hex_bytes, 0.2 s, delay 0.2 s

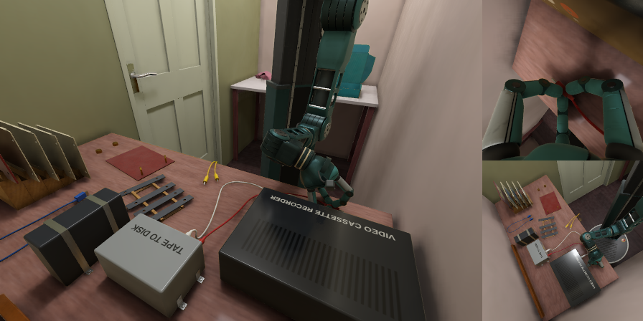R 259 421 443, 48 85 -23, -76 53 37, 9, tips 0 -9 132, 13 7 135, -12 7 135. Base. Camera 438, 0 52 85, 100 -1 0

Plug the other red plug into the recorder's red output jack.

7E77E76E989A8C597DFFF8007F980C7FA7FD7F180D7FC7F7800800800
